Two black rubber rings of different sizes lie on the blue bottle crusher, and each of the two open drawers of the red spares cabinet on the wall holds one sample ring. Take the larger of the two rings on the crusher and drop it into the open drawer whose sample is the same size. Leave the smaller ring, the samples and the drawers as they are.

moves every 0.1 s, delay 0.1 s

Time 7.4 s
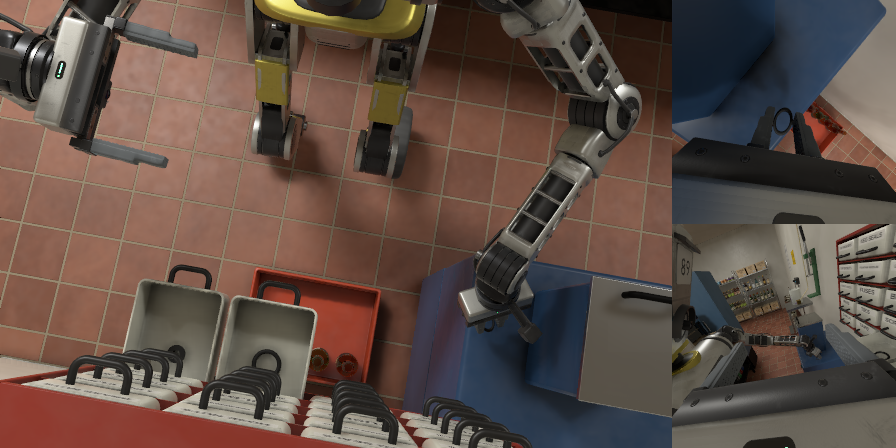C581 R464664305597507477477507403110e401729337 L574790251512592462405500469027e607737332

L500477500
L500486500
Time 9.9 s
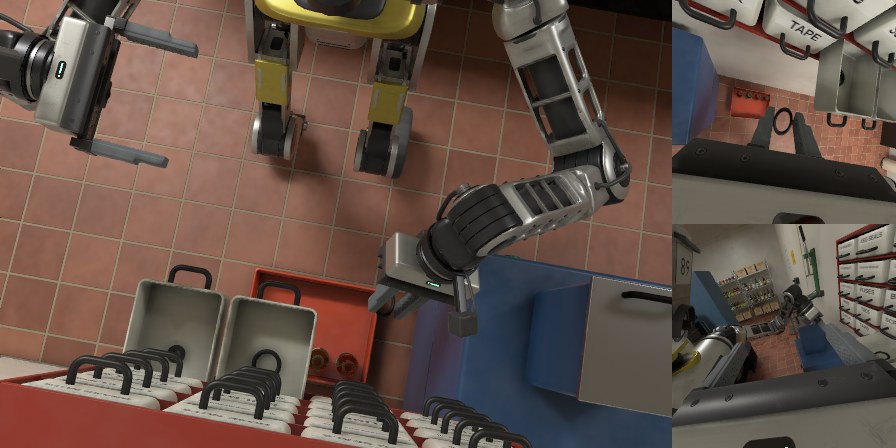C581 R464664305597507477477507403110e402729337 L516710256459582459409467525027e588713298

L454471498495502498500e466467477
L452478495494500495500e461467480
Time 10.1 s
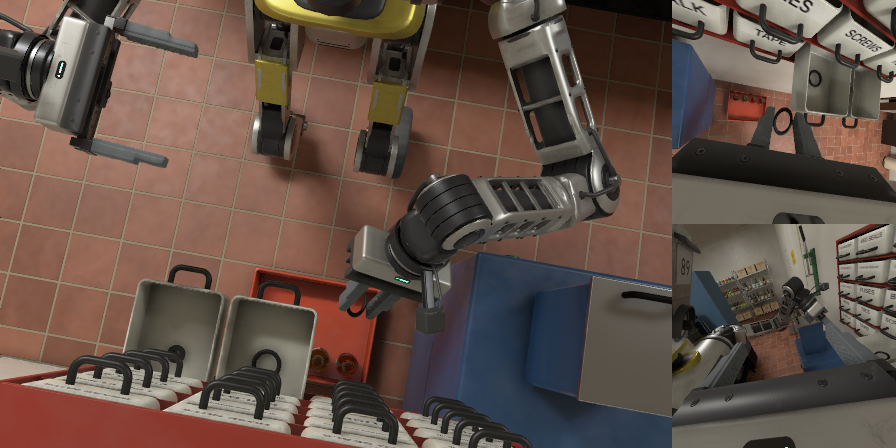C581 R464664305597507477477507403110e401729337 L506704255460581457409469527027e581706293

L452486494494498492500e455471484
L457496494495496488500e455467488
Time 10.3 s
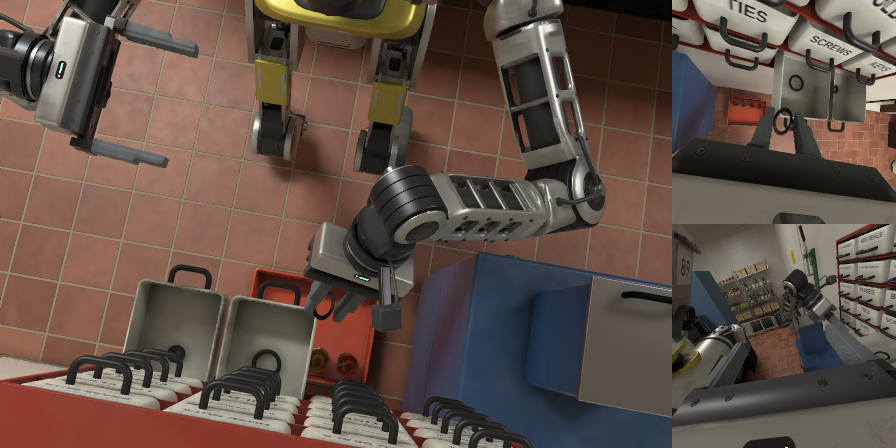C581 R464664305597507477477507403110e401729337 L496700254465581453407476527027e571700289

L466504494496494486500e463465493
Re500501501 L480507495497493487500e473469497
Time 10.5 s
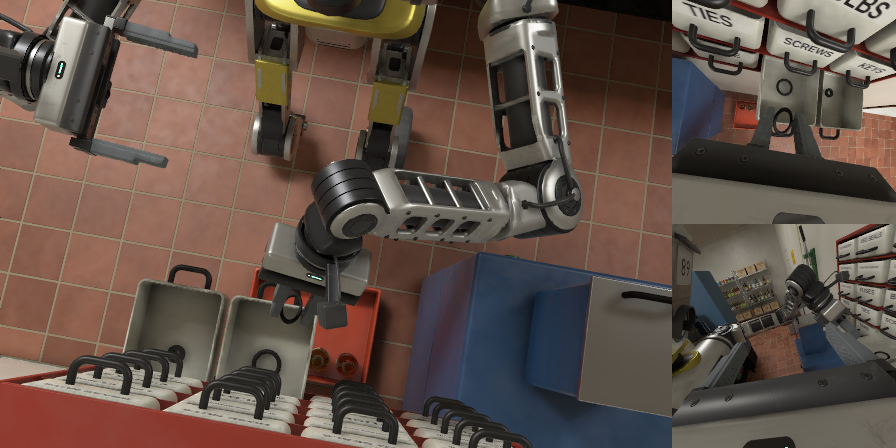C581 R464664305597507477477508403110e401729337 L488701252477583450404487524027e562692287

L491508496499494489500e483475500
L497507497500495493500e491483501
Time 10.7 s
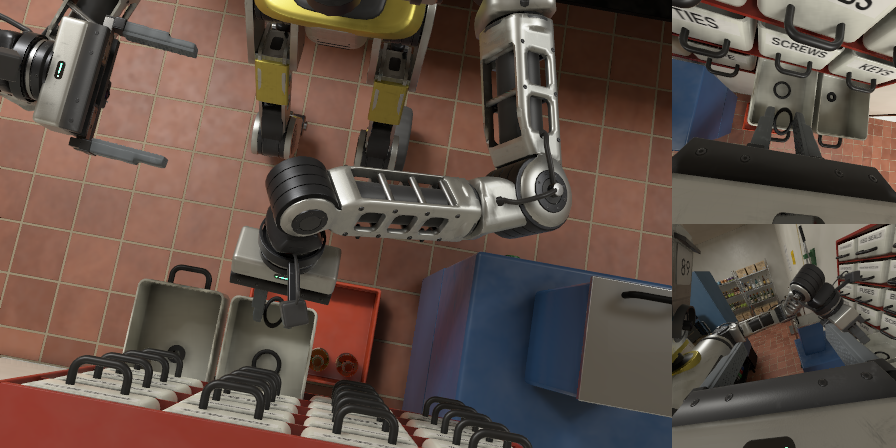C581 R464664305597507477477507403110e401729337 L485703252486584448402496519027e558686287

L499504498500497496500e495489501
Le497496500
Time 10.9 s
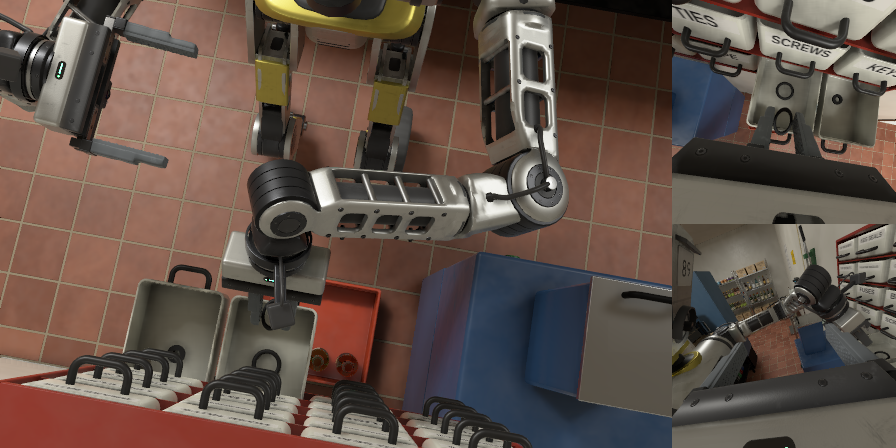C581 R464664305597507477477507403110e401729337 L485704251491585448401499516027e557684288

hold
hold
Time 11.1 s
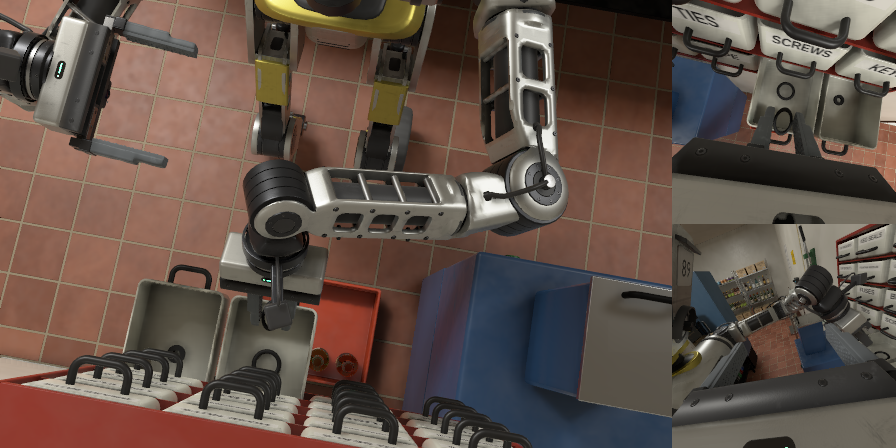C581 R464664305597507477477507403110e401729337 L485703251491585448401500516027e557684288

hold
L499504499
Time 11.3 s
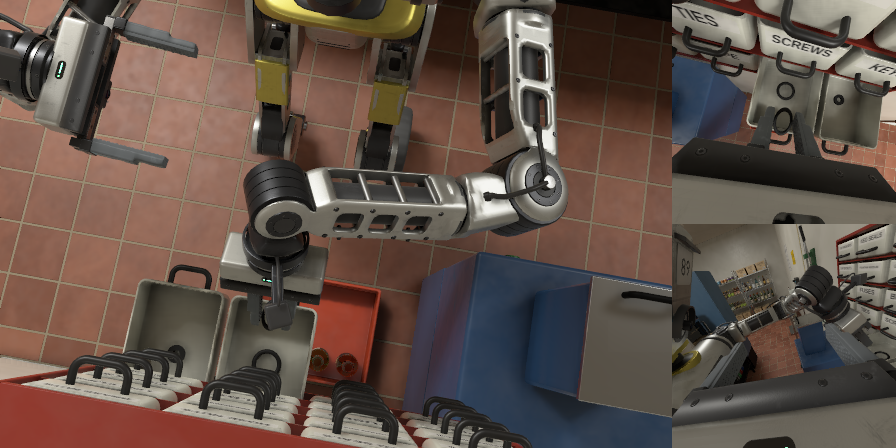C581 R464664305597507477477507403110e401729337 L485704251491585448401500516027e557684288

L499509497
L498517493
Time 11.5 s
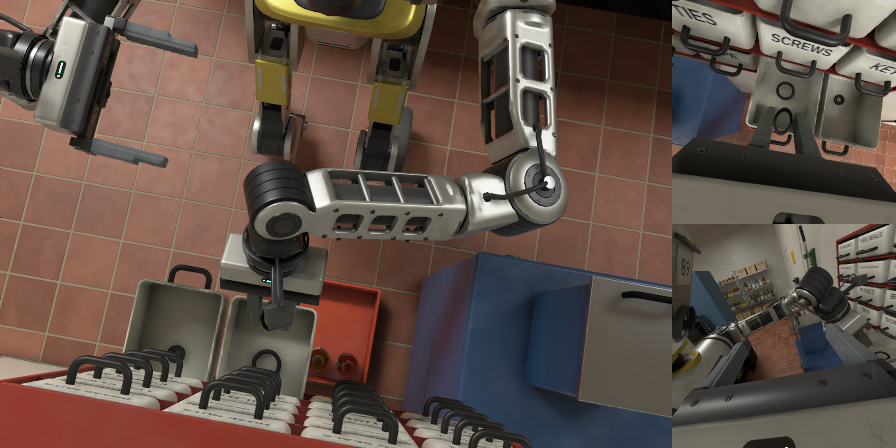C581 R464664305597507477477507403110e401729337 L485705251491585448401500517026e557685287

L497524490
L497528489
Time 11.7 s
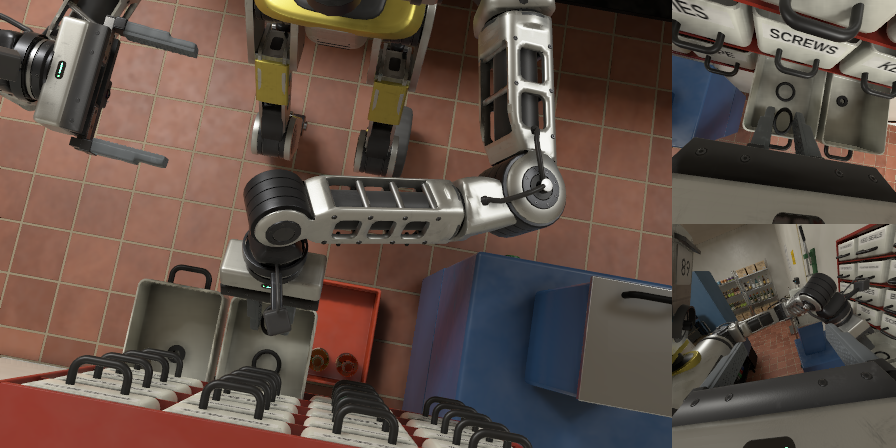C581 R464664305597507477477507403110e401729337 L484711248491585448401500516026e557687287

L497526490
L498520492
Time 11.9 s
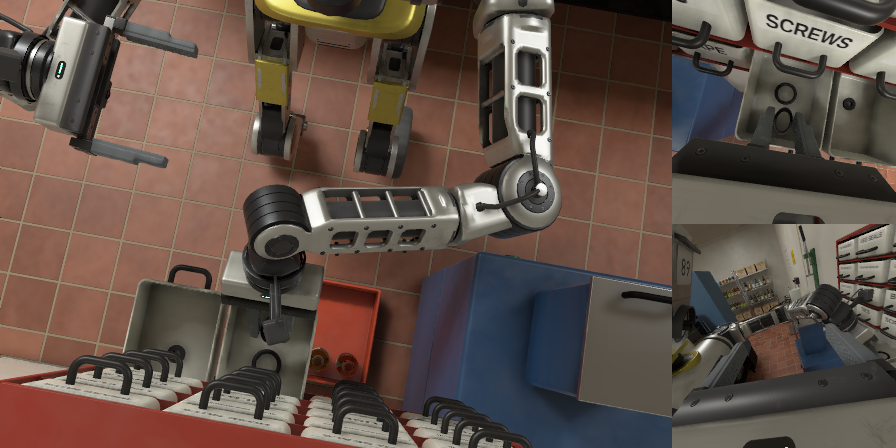C581 R464664305597507477477507403110e401729337 L484716246491585448401500516027e557690287

L499512495500500500500
L500505498
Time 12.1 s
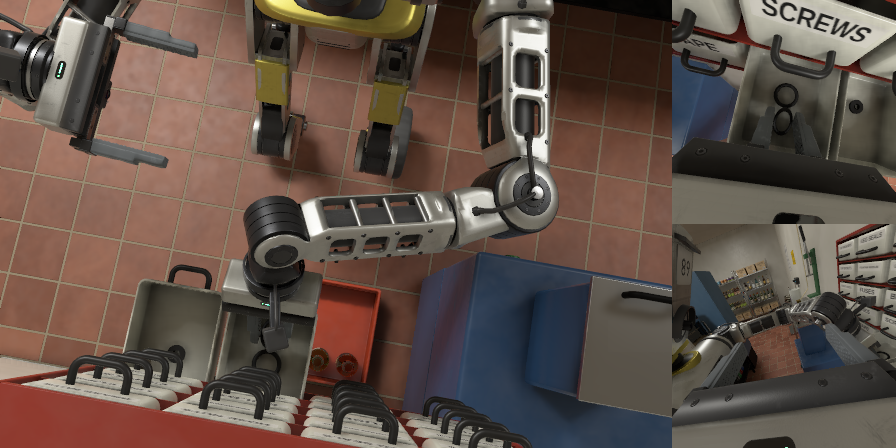C581 R464664305597507477477507403110e401729337 L484719245491585448401500516027e557692287

hold
hold
